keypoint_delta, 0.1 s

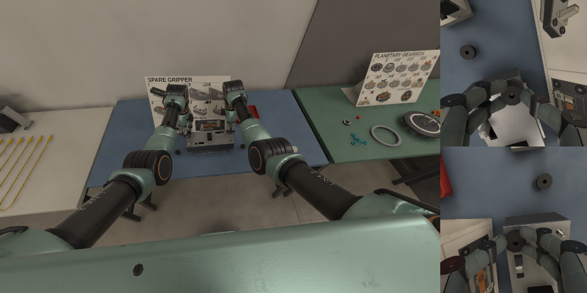R 49 634 521, 0 100 0, 4 0 -100, 15, tips 0 -16 144, 12 16 146, -12 16 146. L -160 634 499, 1 100 0, 30 -1 95, 15, tips 0 16 145, 12 -16 146, -12 -16 146. Base. Camera 1530, 0 84 54, 100 0 0

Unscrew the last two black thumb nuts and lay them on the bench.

R500499500499501485499501515t500523488i500482492m500481493 L500499500495501486505501513t500480491i500516494m500514495 B500500500
